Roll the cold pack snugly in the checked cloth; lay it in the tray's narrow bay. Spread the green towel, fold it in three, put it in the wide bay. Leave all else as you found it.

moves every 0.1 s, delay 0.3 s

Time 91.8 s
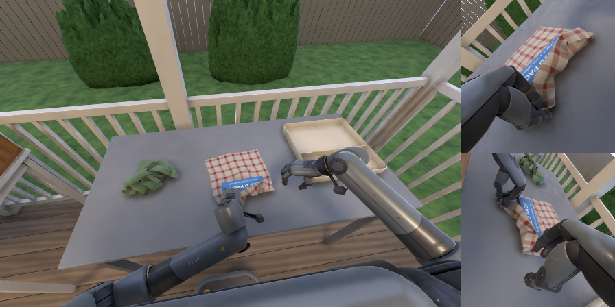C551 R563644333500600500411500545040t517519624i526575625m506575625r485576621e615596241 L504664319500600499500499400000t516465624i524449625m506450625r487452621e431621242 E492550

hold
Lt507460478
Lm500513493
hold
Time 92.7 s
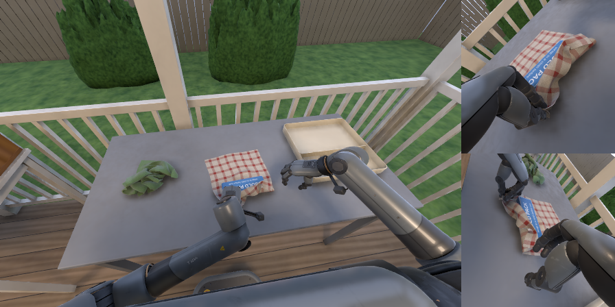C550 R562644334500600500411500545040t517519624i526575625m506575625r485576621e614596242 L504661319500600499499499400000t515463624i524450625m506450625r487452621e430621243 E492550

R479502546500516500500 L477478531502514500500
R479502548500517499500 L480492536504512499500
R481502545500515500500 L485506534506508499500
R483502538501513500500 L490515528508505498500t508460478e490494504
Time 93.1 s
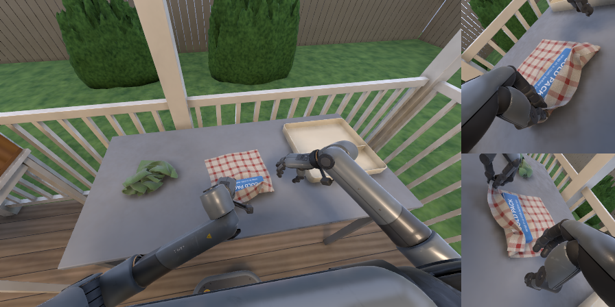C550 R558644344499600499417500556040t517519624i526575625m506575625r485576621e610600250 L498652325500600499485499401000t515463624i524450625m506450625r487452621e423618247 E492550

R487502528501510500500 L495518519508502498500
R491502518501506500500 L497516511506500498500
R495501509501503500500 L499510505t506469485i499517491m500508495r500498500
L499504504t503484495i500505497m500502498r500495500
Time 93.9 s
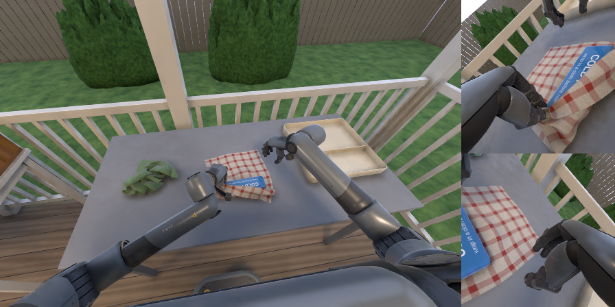C550 R547646368500600500436500577040t517519624i526575625m506575625r485576621e598606268 L490657342503599512472513405000t515462623i524449625m506448625r487450621e417615250 E492550

R491505509500504500500 L495501515t500507500i501493500m500493500r499494500
R485509516500506500500 L493501521t500503500i500498500m500498500r500497500
R480511520500507500500 L491501527499499500500t500507500i501494500m500493500r499493500
R478513521500507500500 L490502530499496500500t500502500i500498500m500498500r500497500
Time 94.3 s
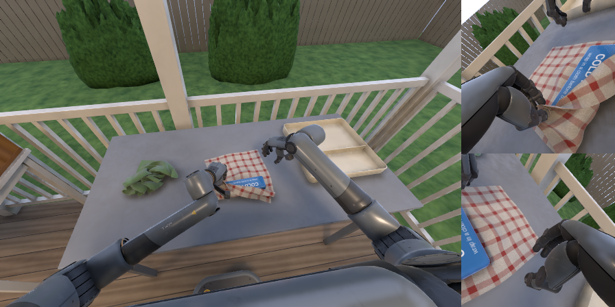C550 R547646368499600500437500577040t517519624i526575625m506575625r485576621e598607269 L489657345503599513472513405009t517465623i525440624m506441624r486441621e417614251 E492550

R476515521501507500500 L492504533497491501500t500507500i501493500m500493500r499493500
R475517520501507500500 L494506536495486501500t500503500i500498500m500498500r500497500e523495528
R476517518501507500500 L495507536494484501500t500507500i501493500m500493500r499493500e527493529
R478516517502507500500 L495508534494484501500t500502500i500498500m500498500r500498500e528492527
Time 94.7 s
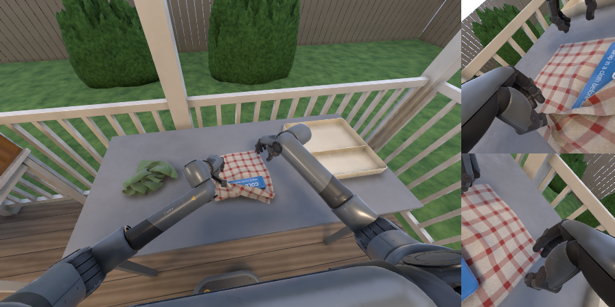C550 R539650376499600500444500583040t517519624i526575625m506575625r485576621e590609275 L485658356503599512474512404020t517471624i525435624m506435624r486435621e419613258 E492550

R482512512502505500500 L497506526496488501500t500506500i501494500m500494500r499494500e523492521
R488508507501503500500 L498503516498492500500
R495503503 L499501507499496500500
hold
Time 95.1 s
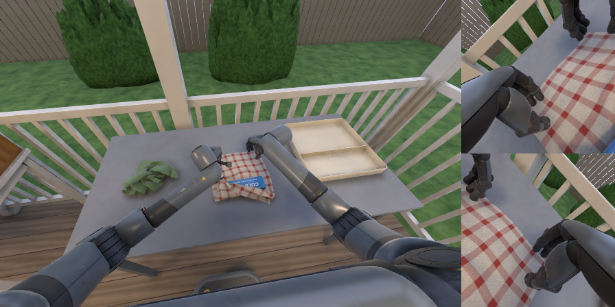C550 R529657384499600501453499588040t517519624i526575625m506575625r485576621e578611281 L482661370500600503496503400031t517477624i526429624m506429624r485429621e430610270 E492550

R500499500
hold
R500499499500501500500m500499500r500499500
R502495493500502500500
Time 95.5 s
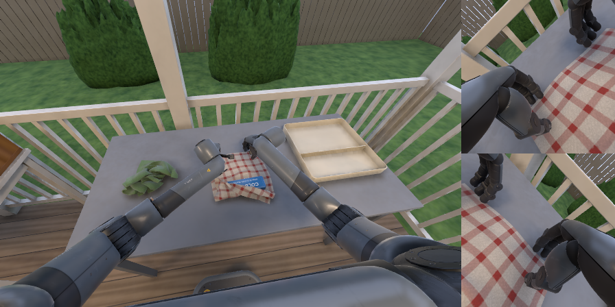C550 R526660386499600502456498590040t517519624i526575625m506575625r485576621e575611283 L481662375500600501504501400039t517481624i526425624m506425624r485425621e434608274 E492550

R505489485500503500500r500498500
R509481473500505500500t500505500i500497500m500499500 L500499499
R511476462499507500500t500502500i500498500m500498500
R511479453498508500500t500504500i500498500r500499500
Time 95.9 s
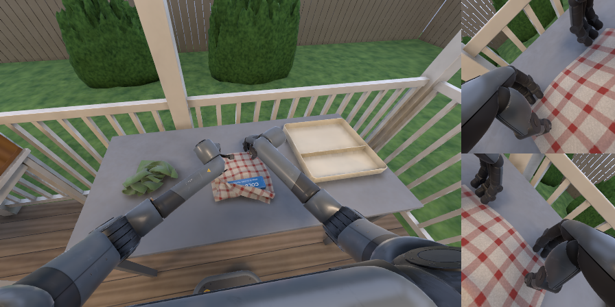C551 R526658384499600502457498590040t517518624i526575625m506575625r485575621e576612281 L482662375500600501503501400039t517481624i526425624m506425624r485425621e434608273 E492550

R510486449497508499500t499500500
R509494446496508499500
R508498446495508499500t500499500
R508500445495508499500
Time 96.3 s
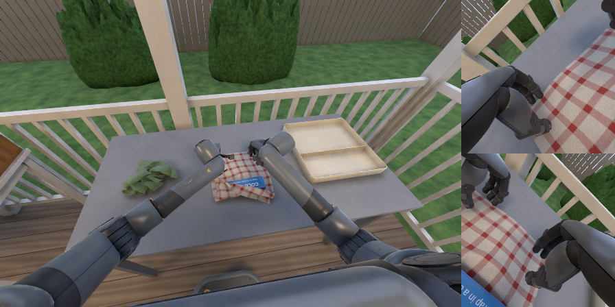C550 R531650367499600501467499594034t517522624i526573625m506573625r485573621e582616269 L481662375500600501503501400039t517481624i526425624m506425624r485425621e434608273 E492550

R508501445495508498500r500499500
R508501445494508499500
R507502447494508499500
R506512454495507499500
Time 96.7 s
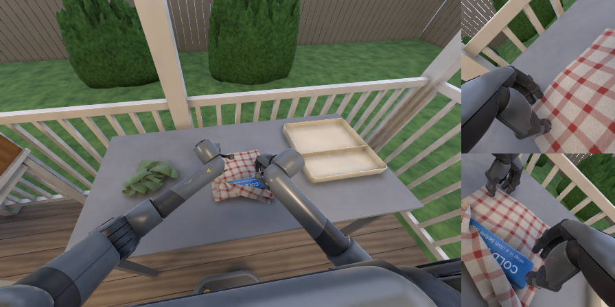C550 R535649341501600495480505598035t517521624i526572625m506573625r485573621e586618245 L481662375500600501503501400039t517481624i526425624m506425624r485425621e434608273 E492550

R504522464496506499500
R502530478497505500500
R501532490498503500500
R500527497498502500500
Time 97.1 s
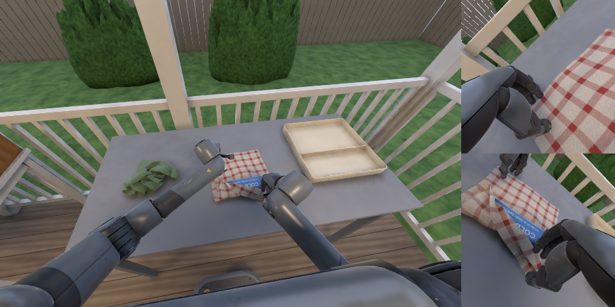C550 R538653322501599488491512599035t517521624i526572625m506573625r485572621e587616228 L482661375500600501503501400039t517481624i526425624m506425624r485425621e434608274 E492550

R500518500
R500508500500500500500
R500503498
R500502495
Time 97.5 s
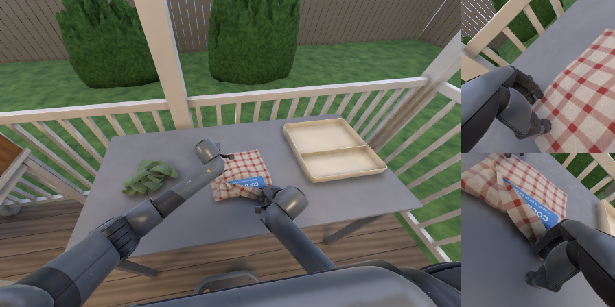C550 R538663319500599486494514599035t517521624i526572625m506572625r485572621e586616224 L482662375500600501503501400039t517481624i526425624m506425624r485425621e434608273 E492550

R500502491
R500502488
R499502486
R499502486
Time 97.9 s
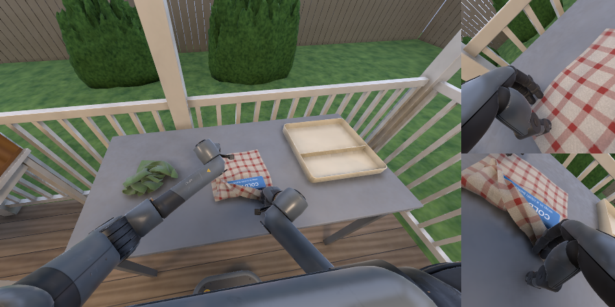C550 R538664318500599487494513599034t517521624i526572625m506572624r485572621e586615222 L481662375500600501503501400039t517481624i526425624m506425624r485425621e434608273 E492550

R500502486m500501501
R500502487
R499501489
R500496493
